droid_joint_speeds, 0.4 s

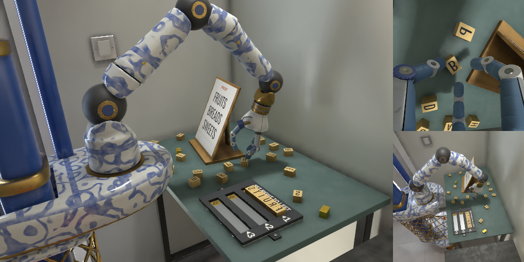R joints 4 46 -3 94 15 58 -96, 494 0 59, -26 22 -94, 20 97 16, 44, tips 0 -30 147, 26 15 146, -27 16 146. Torso joints 530. Base. Camera -68 -804 523, 40 84 -36, 89 -46 -8

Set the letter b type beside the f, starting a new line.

[0.00, 0.02, 0.01, 0.01, 0.00, -0.02, -0.01, 0.69, 0.000, 0.000, 0.000, 0.000, 0.000, 0.000, 0.000, 0.000, 0.000, 0.000, 0.000, 0.000, 0.000]
